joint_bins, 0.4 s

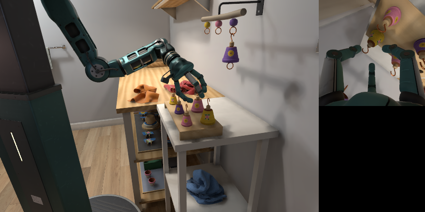R joints 58 14 97 -59 -83 -83, 218 -478 149, 0 -58 -82, 86 41 -29, 59, tips 0 -38 152, 33 19 153, -32 19 153. Torso joints 745. Base. Camera -491 -588 386, 87 33 -36, 34 -94 -6

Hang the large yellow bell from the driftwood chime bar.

130 123 125 128 134 135 101 128 128 128 128 128 128 128 128 128 128 128 128 128
